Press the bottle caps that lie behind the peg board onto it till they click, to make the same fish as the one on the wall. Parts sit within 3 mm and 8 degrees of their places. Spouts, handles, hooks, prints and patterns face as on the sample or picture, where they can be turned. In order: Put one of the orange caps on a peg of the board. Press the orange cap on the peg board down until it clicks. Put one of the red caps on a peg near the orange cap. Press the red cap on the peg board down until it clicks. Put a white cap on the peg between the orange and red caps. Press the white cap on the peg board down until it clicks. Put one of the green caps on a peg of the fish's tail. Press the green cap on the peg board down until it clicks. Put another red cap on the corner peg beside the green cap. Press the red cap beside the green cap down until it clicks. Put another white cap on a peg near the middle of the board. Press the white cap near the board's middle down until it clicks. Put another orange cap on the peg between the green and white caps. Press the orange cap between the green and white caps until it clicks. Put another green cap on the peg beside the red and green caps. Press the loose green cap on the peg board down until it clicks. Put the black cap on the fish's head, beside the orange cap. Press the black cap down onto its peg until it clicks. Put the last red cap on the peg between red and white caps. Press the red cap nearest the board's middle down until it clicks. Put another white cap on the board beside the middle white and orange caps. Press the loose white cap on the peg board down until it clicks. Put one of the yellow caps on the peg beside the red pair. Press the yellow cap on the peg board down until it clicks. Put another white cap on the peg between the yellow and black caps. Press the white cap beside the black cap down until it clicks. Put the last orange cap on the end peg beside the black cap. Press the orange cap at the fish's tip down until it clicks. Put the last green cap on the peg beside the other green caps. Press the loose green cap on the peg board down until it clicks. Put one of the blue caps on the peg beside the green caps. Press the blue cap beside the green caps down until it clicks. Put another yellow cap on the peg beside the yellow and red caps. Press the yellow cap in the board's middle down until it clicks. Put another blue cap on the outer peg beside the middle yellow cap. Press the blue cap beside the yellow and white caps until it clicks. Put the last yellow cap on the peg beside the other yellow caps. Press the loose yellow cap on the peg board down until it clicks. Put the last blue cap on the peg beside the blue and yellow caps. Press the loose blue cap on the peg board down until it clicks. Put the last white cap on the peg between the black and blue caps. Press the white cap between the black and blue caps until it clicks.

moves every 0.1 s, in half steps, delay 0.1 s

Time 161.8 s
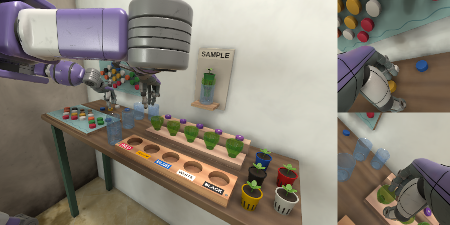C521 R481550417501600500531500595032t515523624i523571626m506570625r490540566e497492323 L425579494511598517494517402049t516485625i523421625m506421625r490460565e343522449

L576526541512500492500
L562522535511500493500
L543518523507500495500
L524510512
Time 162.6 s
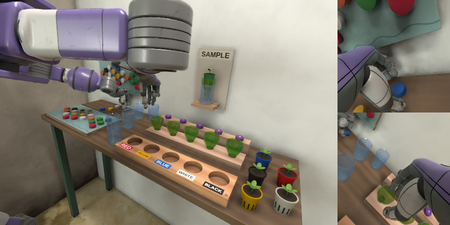C521 R481550417501600500531500595032t515523624i523571626m506570625r490540566e497492322 L438584500515596523495524403049t516485625i523421625m506421625r490460565e359524443

L500508503489500507500
L502516504480500514500t499497500i500502500m500503500
L505516504476500516500t499491500i500508500m500508500
L505514504480500514500t500488500i500512500m500512500
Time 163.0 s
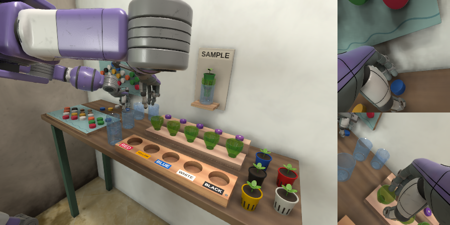C521 R481550417501600500531500595032t515523624i523571626m506570625r490540566e497492322 L438587501506599509494510401038t515479625i523426625m506427625r490460565e365523441

L502508501488500508500t500498499i500501500m500501500
L500504500t501494498i500502499m500503499r500500499
Lt500497500i500504500m500504500r500500501
Lt500498500i500503500m500503500r500500501
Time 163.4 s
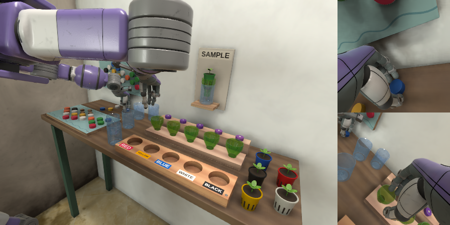C521 R481550417501600500531500595032t515523624i523571626m506570625r490540566e497492322 L438587501504600506494506400027t515474624i523431625m506432625r490460566e369522439

Lt500495499i500503500m500502499r500500498
Lt501491497i500503499m500503498
Lr500500497
L500500500501500498500t501492498i499505499m500505499r500500497
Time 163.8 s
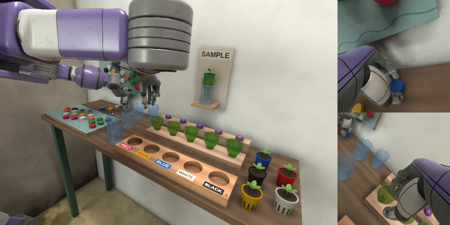C521 R481550417501600500531500595032t515523624i523571626m506570625r490540566e497492322 L438587501504600506494506400025t516471623i524431625m506433624r490460563e369522439

L498492499511500493500i499506499r500500497
L494484495522500487500r500500497
L485482490523500485500r500499497e440506528
L473484482515500489500
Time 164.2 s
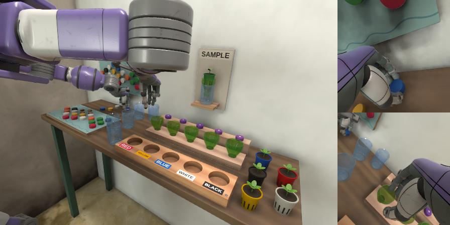C521 R481550417501600500531500595032t515523624i523571626m506570625r490540566e497492322 L436584500513597519495520402024t516472623i523432625m506434625r490459559e360523443

L449486470503500497500t500491498r500499497
L427490459492500504500
L414490453488500508500
L412490452485500511500r500499499e416486518
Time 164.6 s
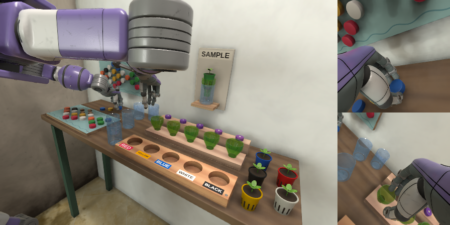C521 R481550417500600500531500595032t515523624i523571626m506570625r490540566e497492322 L423582492511598516494517402024t515472623i523432625m506433625r490458556e342524448

L415490454485500511500e423482513
L415488454484500510500e423484511
L414492453484500510500e425488505
L417492456487500510500e431486501
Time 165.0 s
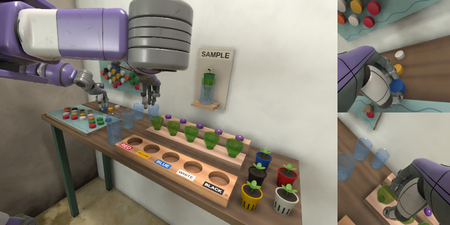C521 R481550417500600500531500595032t515523624i523571626m506570625r490540566e497492322 L404580482505600506494507400024t515472623i523432625m506433625r490458556e326521450

L433494464488500508500
L452496473489500507500
L475498486
L491500495
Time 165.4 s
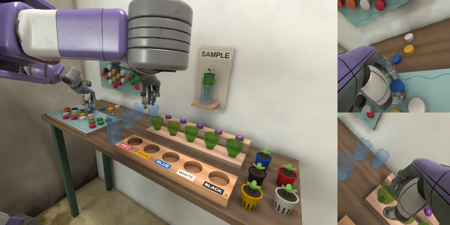C521 R481550417501600500531500595032t515523624i523571626m506570625r490540566e497492322 L393579475501600500494500400024t515472623i523432625m506433625r490458556e316519450

hold
hold
L499508502
L497518500t500493499i500504499m500503499
L498524499t500498500i500501500m500501500
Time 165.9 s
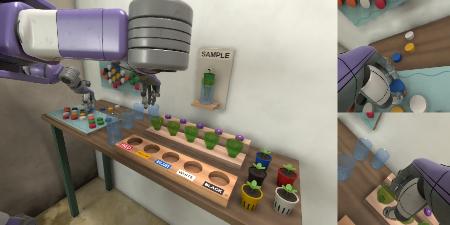C521 R481550417501600500531500595032t515523624i523571626m506570625r490540566e497492322 L393580475500600500494500400024t515472623i523432625m506433625r490458556e316520449

L500522500t500501500i500499500m500499500
L500514500i500498500
Lt500501500i500498500m500498500
L500486500
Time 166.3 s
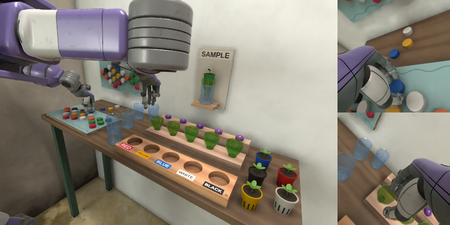C521 R481550417501600500531500595032t515523624i523571626m506570625r490540566e497492322 L393584475500600500493500400028t515474624i524431625m506432625r490458556e316521449

L500474503
L501474517m500499500r500501502
L503486531t500501500m500499500r500501505
L503500531t500502500m500499500r500502506e506490505
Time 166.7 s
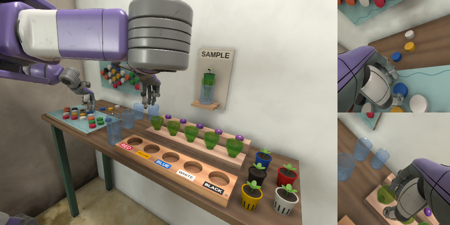C521 R481550417501600500531500595032t515523624i523571626m506570625r490540566e497492322 L393579478500600500493500400029t515475624i524430625m506431625r490458557e316519450

L502512520m500499500r500501506
L502524510r500501505
L500534503i500499500
L498532499
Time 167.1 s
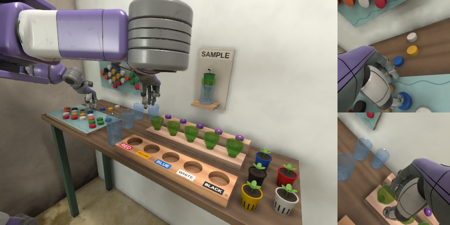C521 R481549417501600500531500595032t515523624i523571626m506570625r490540566e497492322 L394581482501600500493500400033t513478624i524430625m506430625r490460565e317519450

L496532499500500503500t502499501
hold
Lt503499502
L497526500t504501502i500498500m500497500
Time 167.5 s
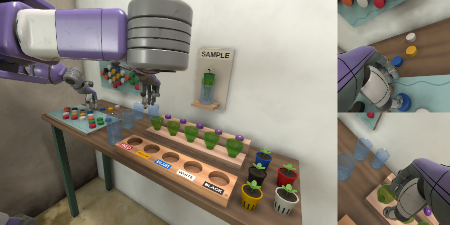C521 R481550417501600500531500595032t515523624i523571626m506570625r490540566e497492322 L394581482501600499493499400034t513478624i524429625m506430625r490460565e317519450

L504502508
L517480520t505502501
L540478542e542484509
L556488561t500500499e564488508
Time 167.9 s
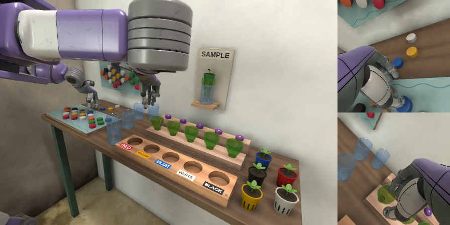C521 R481550418501600500531500595032t515523624i523571626m506570625r490540566e497492322 L398578486500600499493499400038t517480625i524427625m506427625r490460565e322518451

L564510567t498500499r500500501e577500502
L561522565e578506498
L550522553
L536518541t499500500
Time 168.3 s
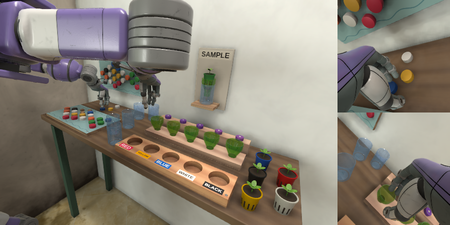C521 R481550417501600500531500595032t515523624i523571626m506570625r490540566e497492323 L409581498500600499493499400038t516479624i524427625m506427625r490460566e338518451

L519510521
hold
L502500501
hold
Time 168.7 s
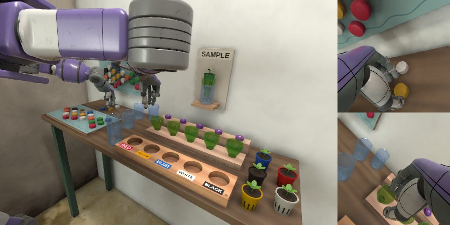C521 R481550417501600500531500595032t515523624i523571626m506570625r490540566e497492322 L413583502500600500493500400038t515480624i524427625m506427625r490460566e342519450

hold
L500514500
L498524499t500497500i500503500m500502500
L500526497t500495500i500505500m500504500
L501518498i500505500m500504500
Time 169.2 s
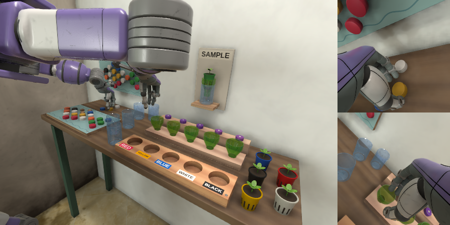C521 R481550417501600500531500595032t515523624i523571626m506570625r490540566e497492322 L413586502500600500493500400035t515478624i524429625m506428625r490460566e342521449

Lt500496500i500504500m500504500
Lt500499500i500501500m500501500
L499500502t500495499i500503500m500502500r500500499
L497498500t501490498i499504499m500504499r500500497
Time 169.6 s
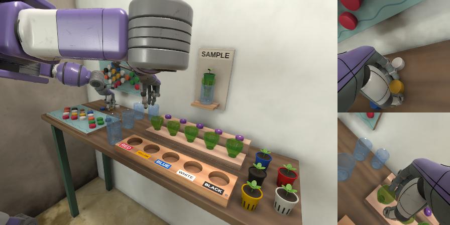C521 R481550417501600500531500595032t515523624i523571626m506570625r490540566e497492322 L413588502500600500493500400027t515474624i524433625m506431625r490460566e343521449

L488484492t501489497i499505498m500505498
L477470481i499506498m500506498r500500497
L456466462r500500497e434480512
L436470446r500500497
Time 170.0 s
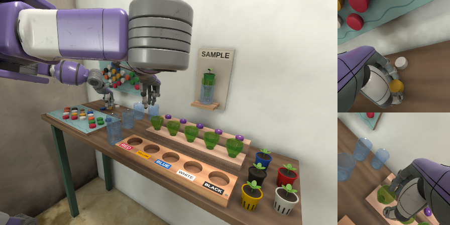C521 R481550417501600500531500595032t515523624i523571626m506570625r490540566e497492322 L409584499500600500493500400024t515472624i523434625m506433625r490460563e335519451

L425478437r500500497
L424484435
L424490435t500490498r500499497
L430494438e425492486
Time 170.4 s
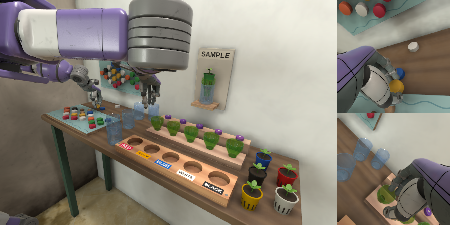C521 R481550417500600500531500595032t515523624i523571626m506570625r490540566e497492322 L392579485500600501493501400024t515472624i523434625m506433625r490460559e315518450

L440500447e439492488
L454504461i500505499r500499499
L476506479
hold
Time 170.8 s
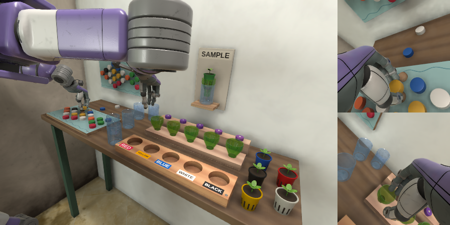C521 R481550417501600500531500595032t515523624i523571626m506570625r490540566e497492322 L382579476500600501493501400024t515473624i524434625m506433625r490458557e306517447

Lt501490498r500499499
hold
L500502500
L501508498
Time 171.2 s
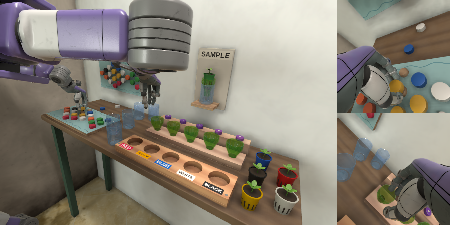C521 R481550417501600500531500595032t515523624i523571626m506570625r490540566e497492322 L382579476500600500493500400024t515473624i524434625m507433625r490457556e306517447

L501518498t501492498i499504499m500504499
L501522498t500497500i500501500m500501500
L500520500t500501500i500499500m500499500
L500514500t500501500i500499500m500499500
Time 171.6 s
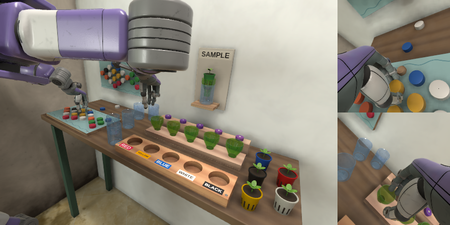C521 R481550417501600500531500595032t515523624i523571626m506570625r490540566e497492322 L382583476500600500493500400026t515474625i524434625m507432625r490457556e306519447

L500504500t500502500i500498500m500498500
L500488500t500502500i500498500m500498500
L500474503i500498500
L500474516t500502500i500498500r500501504
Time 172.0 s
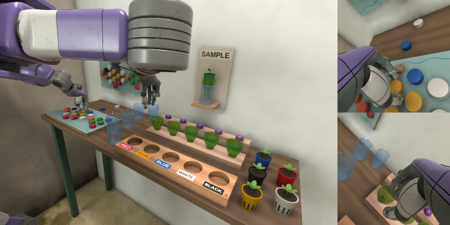C521 R481550417501600500531500595032t515523624i523571626m506570625r490540566e497492322 L382582476500600500493500400030t515476624i524432625m507430625r490457556e306519447

L501486530r500502506
L503500531r500502507
L502512523i500499500r500501505e506496502
L501524511r500500504
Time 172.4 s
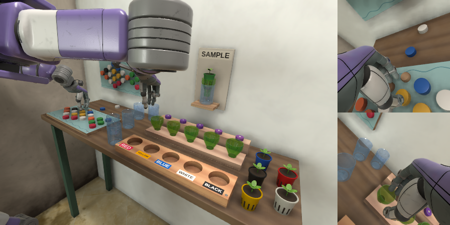C521 R481550417501600500531500595032t515523624i523571626m506570625r490540566e497492322 L383580481500600500493500400032t515477624i524430625m507429625r490460563e307517448

L500532503
L498534499t501498500
hold
Lt504497500
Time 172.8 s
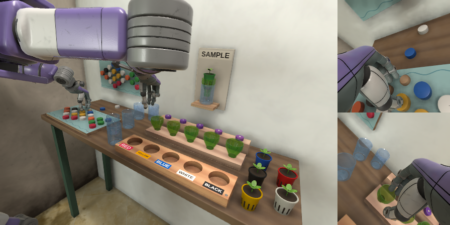C521 R481550417501600500531500595032t515523624i523571626m506570625r490540566e497492322 L383581482501600499493499400035t512479624i524429625m507429625r490459566e307518448

Lt504497501
L496526499t505499501i500498500m500498500
L503502505
L514480517t506499501
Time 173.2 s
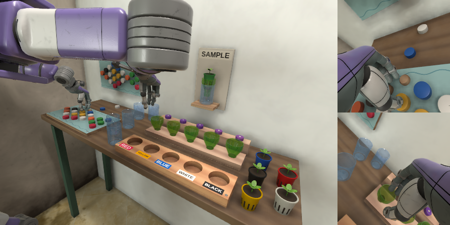C521 R481550417501600500531500595032t515523624i523571626m506570625r490540566e497492323 L383581482500600498493498400036t513479624i524428625m507428625r490459566e308517448

L538476542
L553488561t499500500e560492516
L559512563t497501499e572500514
L558522565e573506510
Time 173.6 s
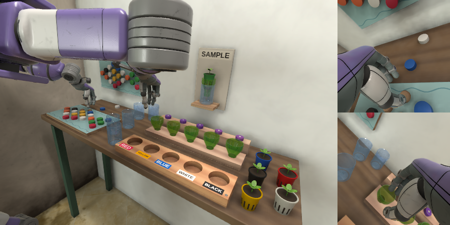C521 R481549417501600500531500595032t515523624i523571626m506570625r490540566e497492322 L391579492500600499493499400036t517478625i524427625m507428625r490459566e319516451

L547524553t499501500e563510503
L533518538e547508500
L517508520
hold
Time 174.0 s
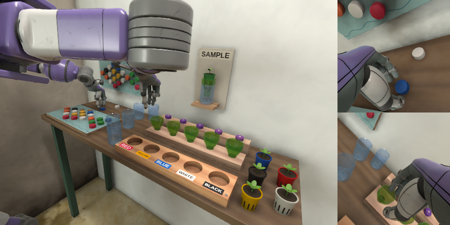C521 R481550417501600500531500595032t515523624i523571626m506570625r490540566e497492322 L400583502500600499493499400037t515479624i524427625m507428625r490459566e329518451

hold
hold
L500514500
L500526500t500497500i500502500m500503500
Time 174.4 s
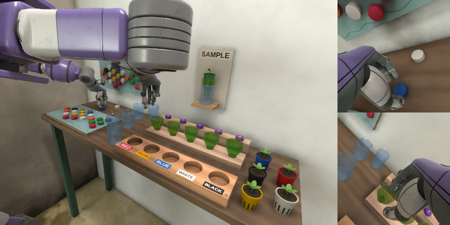C521 R481550417501600500531500595032t515523624i523571626m506570625r490540566e497492322 L400584502500600500493500400037t515479625i524427625m507428625r490459566e329518451

L500526500t500494500i500505500m500505500
L500518500
L500508500t500496500i500505500m500504500
Lt500496499i499501500m500502500
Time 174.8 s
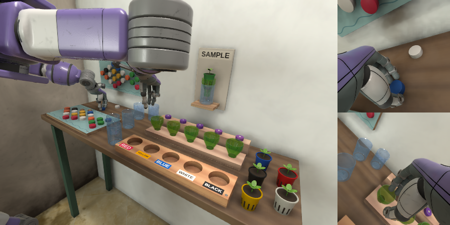C521 R481550417501600500531500595032t515523624i523571626m506570625r490540566e497492322 L400588502500600500493500400028t515474625i524432625m507432625r490459566e330520450

Lt500492498i499503499m499503499r500500498
L498498499t501489497i499504499m499505498r500500497
L490484487r500500497
L479466472t500490498i499505499m500506498r500500497
